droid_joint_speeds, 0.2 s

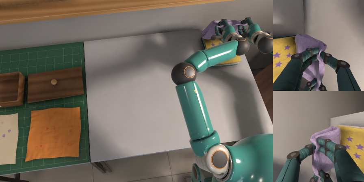R joints 136 56 -91 98 49 -69 -95, 720 -85 214, 87 -2 -50, -50 0 -87, 0, tips 0 -12 146, 12 5 146, -12 5 146. L joints 140 49 -94 93 -130 68 88, 722 33 216, 87 -1 -50, 50 0 87, 0, tips 0 11 146, 12 -5 147, -12 -7 147. Torso joints 322. Base. Camera -17 528 1140, 42 -5 -91, -10 -99 0

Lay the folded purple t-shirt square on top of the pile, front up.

[0.00, 0.01, 0.00, 0.04, -0.01, -0.02, 0.03, 1.00, 0.000, 0.000, 0.000, 0.000, 0.000, 0.000, 0.000, 0.000, 0.000, 0.00, 0.01, 0.00, 0.04, -0.01, 0.02, 0.03, 1.00, 0.000, 0.000, 0.000, 0.000, 0.000, 0.000, 0.000, 0.000, 0.000, 0.000, 0.000, 0.000, 0.00]
